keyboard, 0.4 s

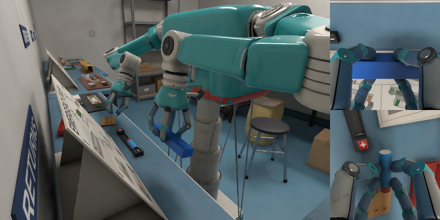R -208 291 732, -30 87 -39, -90 -14 41, 20, tips 0 -16 122, 18 0 123, 0 18 123, -17 0 122. L 1 240 446, -16 98 -7, 96 13 -25, 37, tips 0 25 122, 26 0 122, 0 -26 122, -26 0 122. Base. Camera 373, 0 36 93, 100 1 0

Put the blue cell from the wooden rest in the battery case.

R> d44 f11 s69 i13 q5 l7 x15 L> x15
